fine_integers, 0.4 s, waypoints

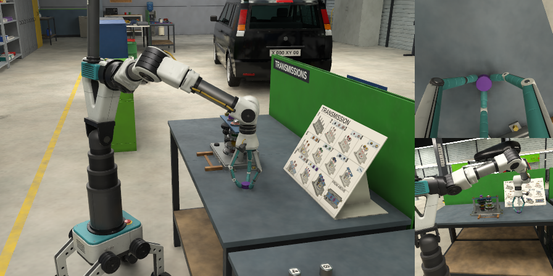R 178 -775 12, 0 0 -100, 0 100 0, 31, tips 0 -22 199, 19 11 199, -19 11 199. Base. Camera -876 -1723 665, 64 70 -32, 74 -67 0
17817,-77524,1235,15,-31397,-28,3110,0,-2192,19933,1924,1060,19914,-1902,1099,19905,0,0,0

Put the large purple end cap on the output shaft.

17817,-77527,1234,20,-31400,-28,1413,0,-1034,19464,166,57,19262,-157,89,19251,12,-1,0
